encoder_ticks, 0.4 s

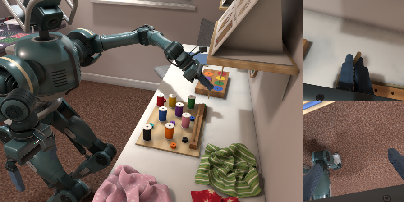R joints -1 92 18 116 -81 105 -153, 336 -423 59, 0 0 -100, 0 -100 0, 110. L joints 101 33 -95 82 -124 66 64, 686 180 110, 77 7 -64, 10 -100 0, 4. Torso joints 218. Base. Camera 793 -769 571, -31 81 -50, 93 37 3
2033,3092,2258,3366,1130,3238,312,110,3202,2418,969,2981,635,2794,2774,4,218,0,0,2048

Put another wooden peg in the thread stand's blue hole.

2033,3092,2258,3366,1129,3237,313,110,3183,2554,991,2969,692,2704,2605,0,218,0,0,2048
